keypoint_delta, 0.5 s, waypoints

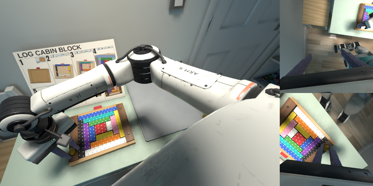R -252 477 139, 0 100 1, -52 0 -86, 25. L -439 217 -149, 0 100 0, 82 0 57, 128. Base. Head -34 48. Camera 524, 0 74 67, 100 0 0

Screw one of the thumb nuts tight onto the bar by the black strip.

R499500501498500460505500540 L500500500 B500500500 E500500
